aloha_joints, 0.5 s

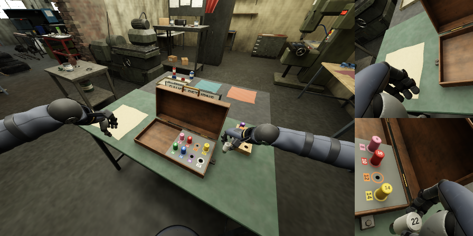R joints 82 71 -100 121 53 -47 45, 491 -256 173, 0 0 -100, 94 34 0, 22, tips 15 26 124, 23 64 125, 5 62 125, -11 43 56, -22 42 51. L joints 83 74 -81 123 61 -69 53, 500 302 274, 0 0 -100, -100 0 0, 34, tips 15 -22 124, 21 -72 125, 4 -71 125, -13 -73 122, -28 -74 109. Torso joints 822. Base. Head 0 42. Camera 133 0 680, 74 0 -67, 0 -100 0
[1.448, 1.297, -1.409, 2.154, 1.062, -1.212, 0.931, 0.36, 0.015, -0.022, 0.124, 0.021, -0.072, 0.125, 0.004, -0.071, 0.125, -0.013, -0.073, 0.122, -0.028, -0.074, 0.109, 1.436, 1.232, -1.739, 2.114, 0.921, -0.828, 0.780, 0.23, 0.015, 0.026, 0.124, 0.023, 0.064, 0.125, 0.005, 0.062, 0.125, -0.011, 0.043, 0.056, -0.022, 0.042, 0.051, 0.822, 0.000, 0.000, 0.000, 0.003, 0.733]

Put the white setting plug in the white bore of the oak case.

[1.451, 1.297, -1.407, 2.155, 1.065, -1.216, 0.931, 0.36, 0.015, -0.023, 0.124, 0.021, -0.072, 0.125, 0.004, -0.071, 0.125, -0.013, -0.073, 0.122, -0.028, -0.074, 0.109, 1.376, 0.944, -1.744, 2.170, 0.690, -1.023, 1.142, 0.08, 0.017, 0.046, 0.118, 0.022, 0.055, 0.122, 0.005, 0.053, 0.121, -0.011, 0.043, 0.056, -0.022, 0.042, 0.050, 0.821, 0.000, 0.000, 0.000, 0.005, 0.733]
